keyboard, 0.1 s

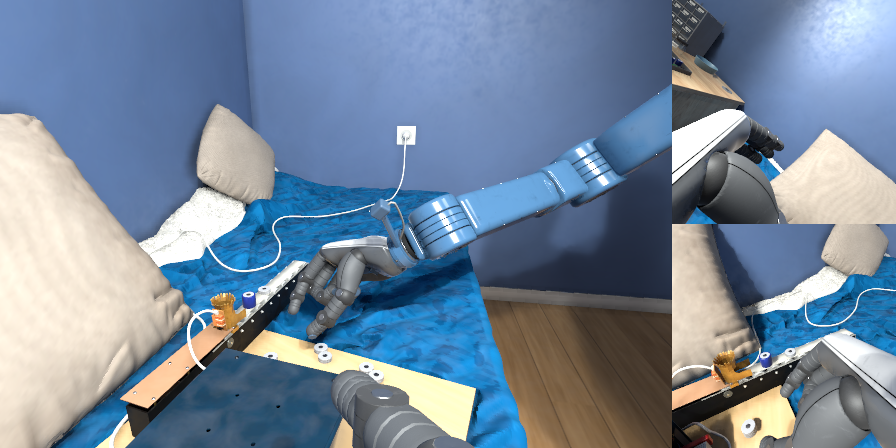R -59 369 610, -60 74 -32, -47 0 88, 37, tips 22 26 177, 22 106 178, 9 62 106, -14 57 94, -30 55 85. L -54 135 112, -63 18 76, 78 13 62, 136, tips 21 15 175, 30 -148 177, 6 -149 178, -18 -150 173, -40 -147 146. Camera 447, 0 32 95, 100 2 0

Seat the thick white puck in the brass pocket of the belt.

R> a9 f4 s5 x3 thumb 0 3 0 index 0 -2 0
